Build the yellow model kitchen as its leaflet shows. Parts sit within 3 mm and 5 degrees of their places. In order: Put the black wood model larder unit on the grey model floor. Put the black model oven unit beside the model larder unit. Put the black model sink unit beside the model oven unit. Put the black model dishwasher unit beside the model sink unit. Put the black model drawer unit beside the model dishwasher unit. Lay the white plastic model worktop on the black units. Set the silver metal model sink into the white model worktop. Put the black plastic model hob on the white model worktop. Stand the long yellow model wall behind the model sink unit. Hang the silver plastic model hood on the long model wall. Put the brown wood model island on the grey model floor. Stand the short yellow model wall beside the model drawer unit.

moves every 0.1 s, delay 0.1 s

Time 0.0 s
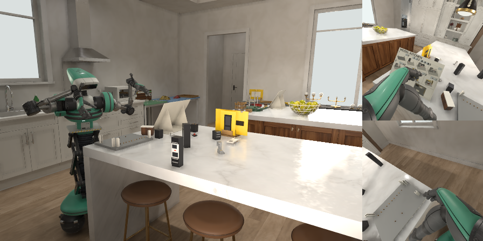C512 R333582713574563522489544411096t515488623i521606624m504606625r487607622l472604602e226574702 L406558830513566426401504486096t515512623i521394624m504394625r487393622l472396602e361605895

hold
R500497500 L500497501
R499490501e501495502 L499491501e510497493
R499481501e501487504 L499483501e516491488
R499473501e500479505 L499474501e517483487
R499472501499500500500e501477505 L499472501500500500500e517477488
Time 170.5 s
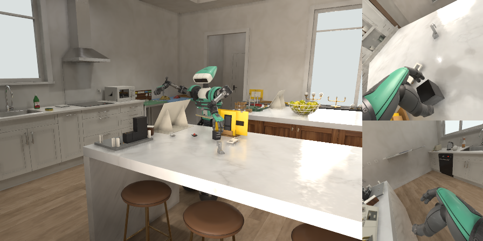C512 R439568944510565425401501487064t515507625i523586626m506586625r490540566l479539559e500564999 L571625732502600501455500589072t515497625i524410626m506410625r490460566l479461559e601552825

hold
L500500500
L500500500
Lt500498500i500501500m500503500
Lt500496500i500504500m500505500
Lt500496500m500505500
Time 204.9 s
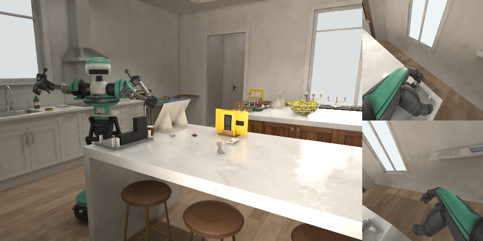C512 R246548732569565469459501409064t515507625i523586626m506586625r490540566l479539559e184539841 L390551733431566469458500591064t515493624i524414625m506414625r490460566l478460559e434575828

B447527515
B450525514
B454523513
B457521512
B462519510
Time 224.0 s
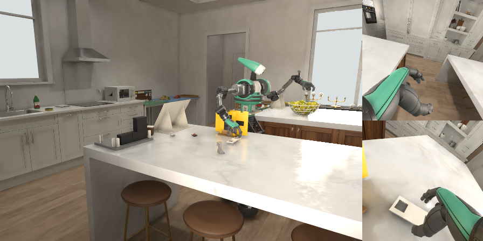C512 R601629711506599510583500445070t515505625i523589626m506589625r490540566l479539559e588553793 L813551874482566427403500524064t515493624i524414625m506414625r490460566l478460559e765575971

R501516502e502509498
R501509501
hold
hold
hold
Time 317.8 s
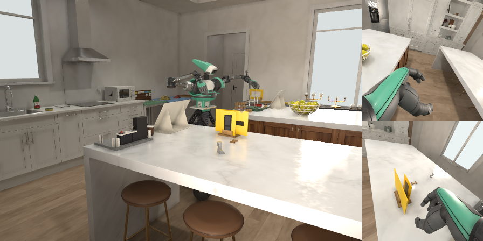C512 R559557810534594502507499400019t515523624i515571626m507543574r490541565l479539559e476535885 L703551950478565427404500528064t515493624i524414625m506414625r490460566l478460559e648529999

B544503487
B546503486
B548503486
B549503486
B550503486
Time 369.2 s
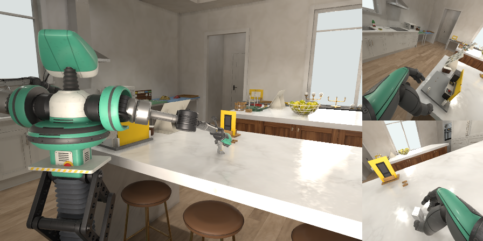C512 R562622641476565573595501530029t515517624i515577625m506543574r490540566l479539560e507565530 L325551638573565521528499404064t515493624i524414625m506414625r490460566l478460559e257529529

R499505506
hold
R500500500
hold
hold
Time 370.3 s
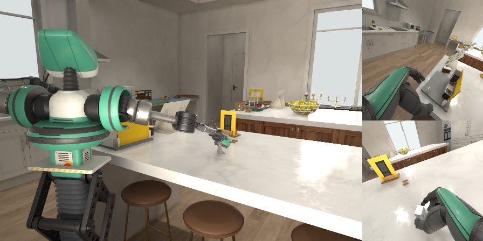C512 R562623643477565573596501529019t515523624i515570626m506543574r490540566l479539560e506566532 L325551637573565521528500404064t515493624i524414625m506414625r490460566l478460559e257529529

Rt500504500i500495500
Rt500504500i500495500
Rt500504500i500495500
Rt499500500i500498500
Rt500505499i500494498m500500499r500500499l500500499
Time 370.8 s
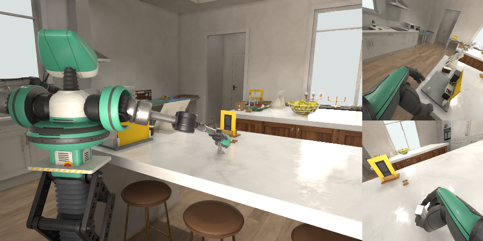C512 R562623642477565573596501529014t515526625i515565626m506543574r490540566l479539560e506566532 L325551637573565521528500404064t515493624i524414625m506414625r490460566l478460559e257529529

Rt501511497i501489496m500500497r500500497l500500497
Rt502515496i502486495l501500497
Rt501514496i502487496m500500497r500500497
Rt501514496m500500497r500500497l501501498
Ri502487496m500500497r500500497l500500498
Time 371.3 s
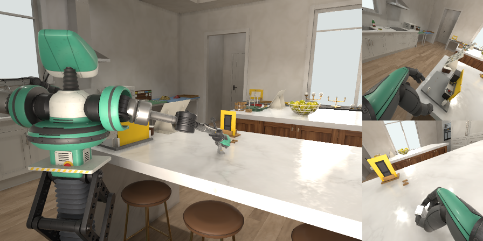C512 R562623642477565573596501529012t515527624i515564625m506544570r490540562l479540556e506566532 L325551637573565521528500404064t515493624i524414625m506414625r490460566l478460559e257529529

Rm500500497r500500497l500500498
R500498500m500500497r500500497l500500498
R500490500
R500480499m500500497r500501498l500501498
R497474497
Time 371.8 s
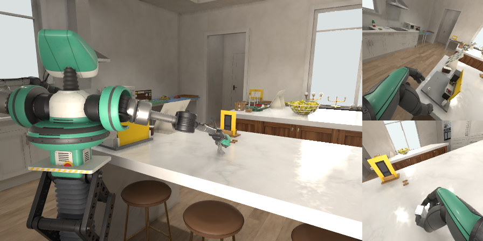C512 R562620643477565573596501529012t515527624i515564625m506544566r491540559l479540553e507564531 L325551638573565521528499404064t515493624i524414625m506414625r490460566l478460559e257529529

R494474495
R492478495m500501498r499501498l500501499
R492484495
R494491496
Rr500502499
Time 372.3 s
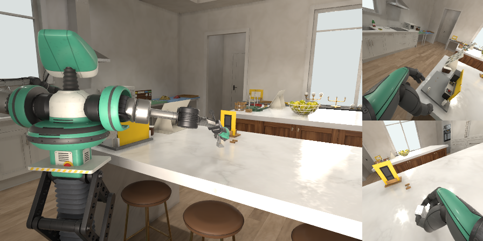C512 R559610640478565573596501529012t515527624i515564625m507545563r490541556l478542551e509559524 L325551637573565521528500404064t515493624i524414625m506414625r490460566l478460559e257529529

hold
hold
hold
hold
B501505496
B502514490
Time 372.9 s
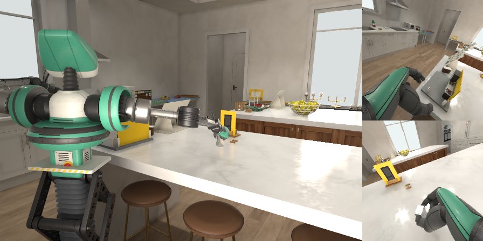C512 R559610640477565573596501529012t515527624i515564625m507545563r490543556l478542551e509559524 L325551637573565521528500404064t515493624i524414625m506414625r490460566l478460559e257529529

B505526482
B507536475
B509545469
B510552463
B511558459
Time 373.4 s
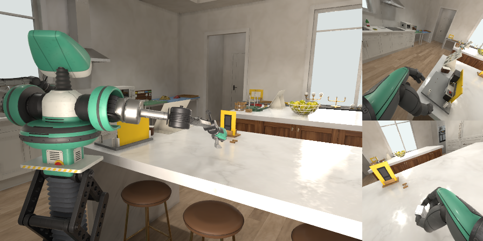C512 R552610631483565574598501521012t515527624i515564625m507545563r490543556l478542551e491559519 L319551647574565515521500402064t515493624i524414625m506414625r490460566l478460559e240529547

B513562456
B513564455
B514565454
B513564455
B512560457
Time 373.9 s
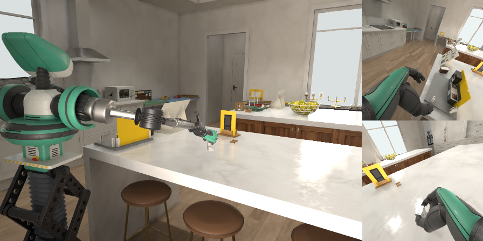C512 R537610615495565576600501506012t515527624i515564625m507545563r490543556l478542551e459559514 L310551668576565503505500400064t515493624i524414625m506414625r490460566l478460559e216529582

B511555461
R502501499 B510548466
B508540472
B505530478
B503520486
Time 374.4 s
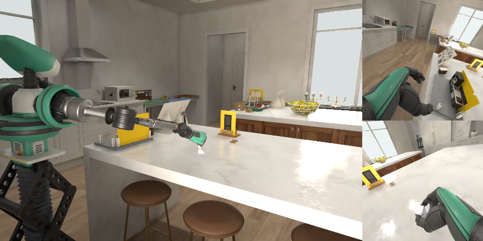C512 R524610605505565576600501493012t515527624i515564625m507545563r490543556l478542551e436559513 L305552685576565494492499400064t515493624i524414625m506414625r490460566l478460559e203529608

B501509493
B501506496
B501511491
B501522484
B502532476
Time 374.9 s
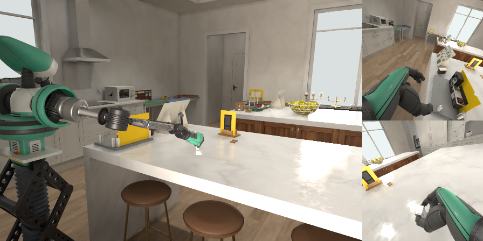C512 R522611600507565576599502490012t515527624i515564625m507545563r490543556l478542551e429559513 L306551688575566492489500401064t515493624i524414625m506414625r490460566l478460559e199529616

B503541471
B503548465
B504554461
B505558457
B505560455
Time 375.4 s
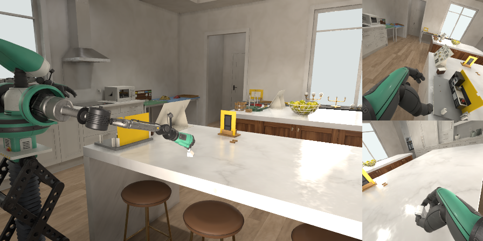C512 R504610588517565574597501477012t515527624i515564625m507545563r490543556l478542551e403559513 L301551704573565482476500403064t515493624i524414625m506414625r490460566l478460559e188529644

B505560454
B505560455
B505558457
B504554460
B504548464
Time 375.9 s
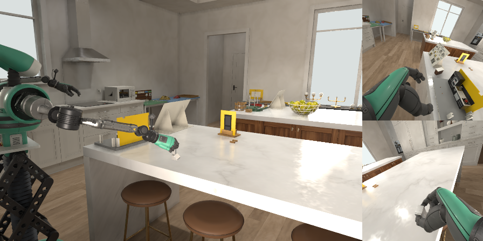C512 R485610577528565571593501463012t515527624i515564625m507545563r490543556l478542551e372559517 L300551721570565471463499407064t515493624i524414625m506414625r490460566l478460559e179529681

B503541470
B502533476
B501524482
B501515489
B500507495
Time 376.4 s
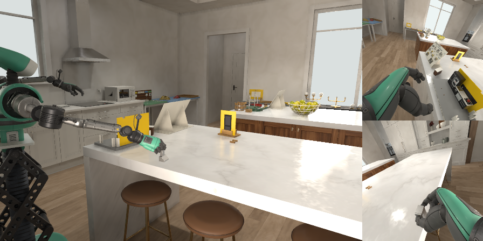C512 R471610572534565568589501455012t515527624i515564625m507545563r490543556l478542551e356559522 L301552732567565465454499411064t515493624i524414625m506414625r490460566l478460559e177529700

B500508494
B501516487
Rt500514496 B502527478
B503537471
B504546465
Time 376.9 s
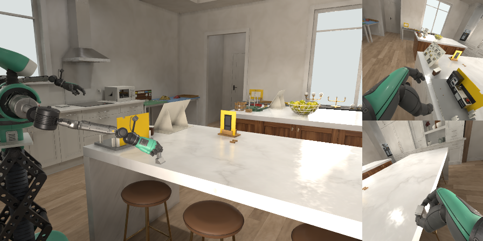C512 R466611567537565567587502451012t515527624i515564625m507545563r490543556l478542551e345559525 L304551734565566462450500413064t515493624i524414625m506414625r490460566l478460559e177529712

B505553460
B505557455
B506559452
B506560452
B506559453
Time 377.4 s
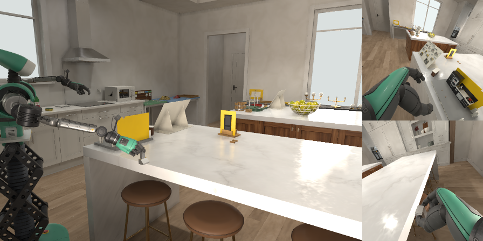C512 R441610561548565559577501437012t514527624i515564625m507545563r490543556l478542551e317559537 L308551753558565452436500423064t515493624i524414625m506414625r490460566l478460559e180529749

B505557455
B505553458
B504547463
B503538469
B502529477
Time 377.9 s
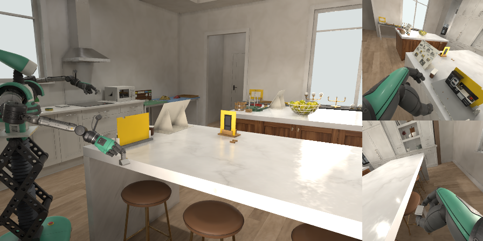C512 R419609559556565552568501426012t514527624i515564625m507545563r490543556l478542551e294559552 L315552768551565444426499433064t515493624i524414625m506414625r490460566l478460559e188529781

B501519485
B501509493
B502507494
B505515488
B508528477
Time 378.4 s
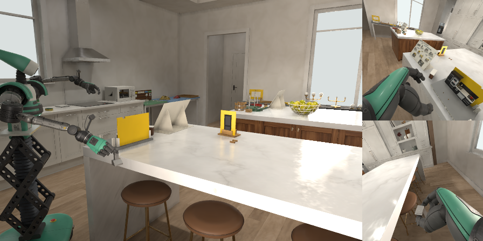C512 R415610557557565550565501424012t514527624i515564625m507545563r490543556l478542551e288559557 L318551770549565442424500435064t515493624i524414625m506414625r490460566l478460559e192529790

B512540468
B516550460
B519558454
B521563450
B522565448
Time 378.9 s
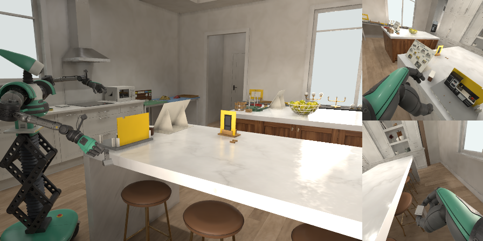C512 R400610559564565542555501416012t514527624i515564625m507545563r490543556l478542551e273559576 L331551783541565436416500446064t515493624i524414625m506414625r490460566l478460559e211529821

B522564447
Rt502514496 B521561449
B519556454
B517549460
B513539468
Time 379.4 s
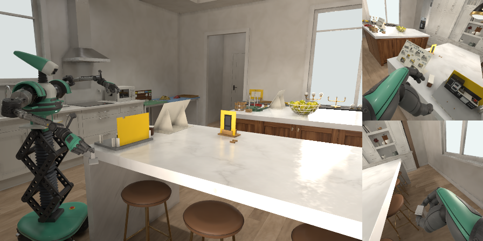C512 R380609565570565529538501408012t515527624i515564625m507545563r490543556l478542551e260559602 L355552798528565429407499463064t515493624i524414625m506414625r490460566l478460559e240529854

B509528477
B504515488
B502508494
B502510493
B506521485
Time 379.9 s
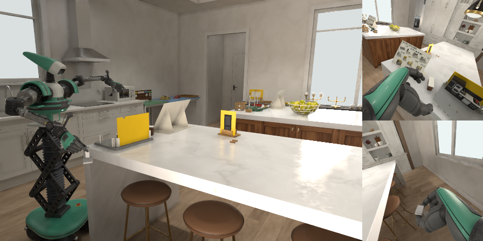C512 R375610566572565526534501406012t515527624i515564625m507545563r490543556l478542551e257559610 L361551799525565428406499467064t515493624i524414625m506414625r490460566l478460559e250529862

B510534477
B514545469
B517554464
B519560459
B520565456
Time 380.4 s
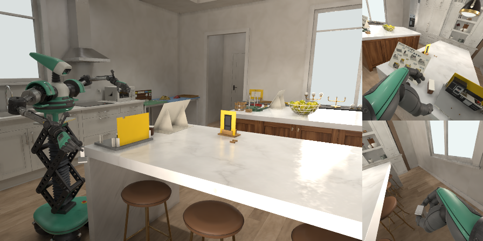C512 R366610574574565519524501403012t515527624i515564625m507545563r490543556l478542551e252559632 L375551807518565426403500476064t515493624i524414625m506414625r490460566l478460559e273529883

B521566453
B521566453
B521563455
B519560459
B517553463
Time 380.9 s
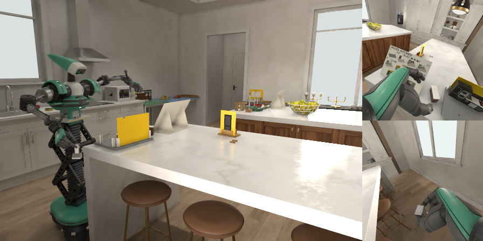C512 R352610589576565506507501400012t515527624i515564625m507545563r490543556l478542551e250559663 L402552818504565424400499494064t515493624i524414625m506414625r490460566l478460559e311529908

B513545469
B510534476
B506523484
B503511492
B501506496
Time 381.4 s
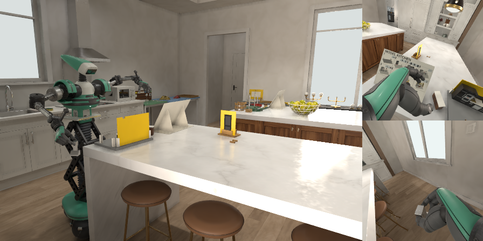C512 R347610597576565500499501400012t515527624i515564625m507545563r490543556l478542551e251559678 L415552821498565424400499502064t515493624i524414625m506414625r490460566l478460559e330529917

B500510494
B500519488
B500529482
B500537477
B500544473
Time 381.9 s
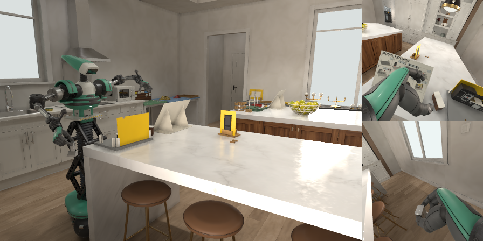C512 R341611603576565497494501400012t515527624i515564625m507545563r490543556l478542551e250559689 L419551823495566425400500506064t515493624i524414625m506414625r490460566l478460559e340529924

B501550469
B501554466
B501557464
B501559463
B502560462
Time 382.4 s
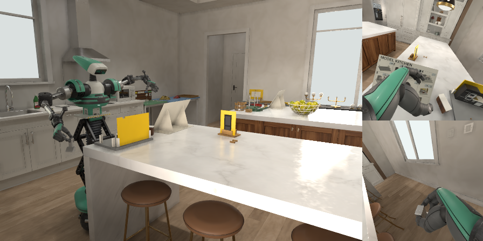C512 R331610619575565488484501401012t515527624i515564625m507545563r490543556l478542551e249559718 L432551830487566426401500517064t515493624i524414625m506414625r490460566l478460559e368529941

B502559462
B501557464
B501554466
B501549469
B501542473
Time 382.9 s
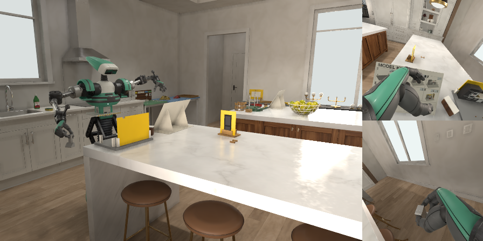C512 R322610641573565479471501404012t515527624i515564625m507545563r490543556l478542551e253559748 L449551837477565428404499529064t515493624i524414625m506414625r490460566l478460559e398529954

B500535478
B500527483
B500518489
B500509494
hold
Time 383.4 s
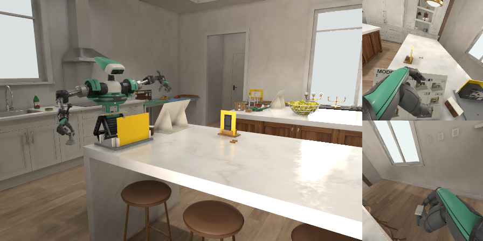C512 R319609652572565474465501406012t515527624i515564625m507545563r490543556l478542551e255559761 L458552839473565429406499535064t515493624i524414625m506414625r490460566l478460559e412529959

hold
hold
hold
Rt503514497
hold
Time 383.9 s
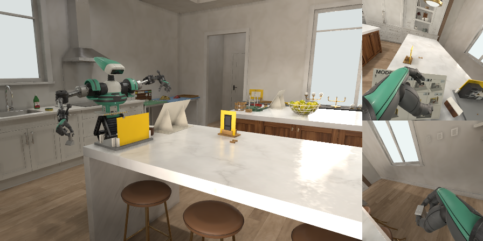C512 R318610651572565474465501406012t515527624i515564625m507545563r490543556l478542551e255559761 L457551839473565429407500536064t515493624i524414625m506414625r490460566l478460559e412529959

hold
hold
R500486500
R502471502
R508459510500501500500
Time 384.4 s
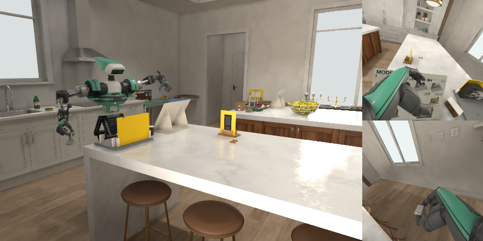C512 R318607651572565474465501406012t516527624i515564625m507545563r490543556l478542551e254557761 L457551838473565429407499536064t515493624i524414625m506414625r490460566l478460559e412529959

R517459519500502500500t500514496
R528469530500503500500
R536483537500505500500
R540494541500506500500
R540498542500506499500
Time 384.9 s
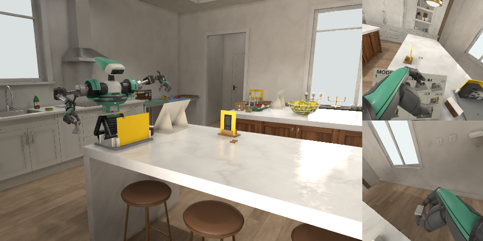C512 R330592664569565469459500409012t515527624i515564625m507545563r490543556l478542551e249552764 L457551839473565429407500536064t515493624i524414625m506414625r490460566l478460559e412529959

R541500542500506499500
R541501542500506499500
R541500542500506500500
R541501543500506500500
R541503542500506500500e524513488
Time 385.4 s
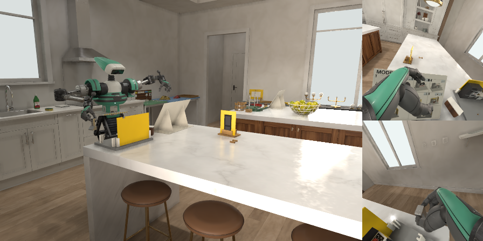C512 R349591686566564461449500414012t515527624i515564625m507545563r490543556l478542551e254557761 L457551839473565429407500536064t515493624i524414625m506414625r490460566l478460559e412529959

R539508541500506500500
R535518536499505500500
R530531531500505500500
R520539521500504500500
R511540512500503500500
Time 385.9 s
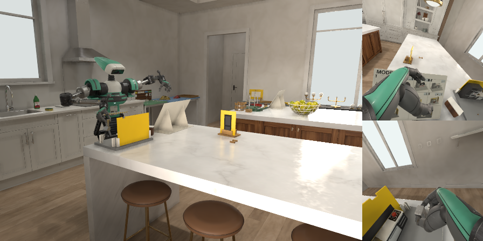C512 R367600704562563454441500419012t515527624i515564625m507545563r490543556l478542551e269567757 L457551839473565429407499536064t515493624i524414625m506414625r490460566l478460559e412529959

R504535506
R501527503500501500500e506508501
R500516502e503503500
hold
hold
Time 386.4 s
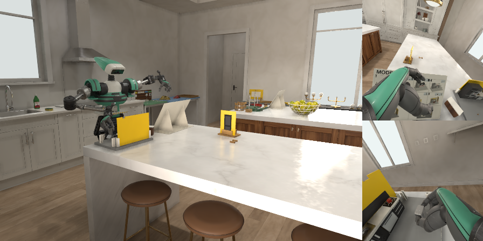C512 R368614707561563452439499421012t515527624i515564625m507545563r490543556l478542551e272572757 L457551839473565429407500536064t515493624i524414625m506414625r490460566l478460559e412529959

hold
hold
hold
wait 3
R500504500501499500500
R500507500502498501500
